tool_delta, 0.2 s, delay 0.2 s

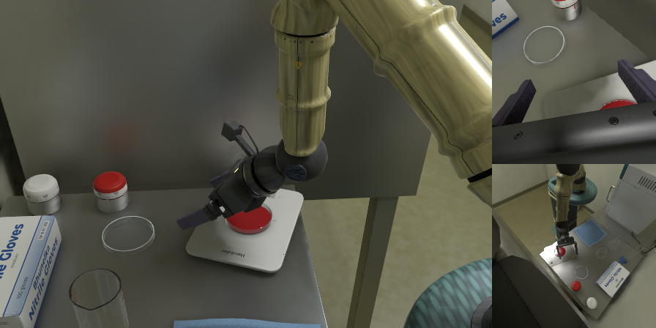R -74 570 693, -70 64 31, 41 1 91, 110. Camera 647, 0 58 82, 100 0 0

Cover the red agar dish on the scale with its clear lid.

R541449563502501499500
